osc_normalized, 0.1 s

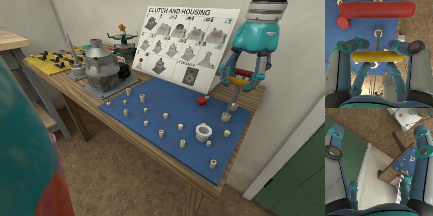R 383 -249 1301, 0 0 -100, 0 100 0, 126, tips 0 -73 123, 72 0 123, 0 72 123, -72 0 123. L 486 167 933, 0 0 -100, 80 -59 0, 45, tips 0 29 123, 30 0 123, 0 -30 123, -29 0 123. Base. Head 47 37. Camera 135 63 1092, 54 58 -61, 73 -68 0

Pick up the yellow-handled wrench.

[0.000, 0.000, 0.000, 0.000, 0.000, 0.000, -1.00, 0.000, 0.000, 0.000, 0.000, 0.000, 0.000, 0.000, 0.000, 0.000, 0.000, 0.000, 0.000, 0.001, 0.003, 0.002, 0.000, 0.000, 0.000, 0.43, 0.000, -0.015, 0.000, -0.015, 0.000, 0.000, 0.000, 0.015, 0.000, 0.016, 0.000, 0.000, 0.000, 0.000, 0.000, 0.000, 0.000]
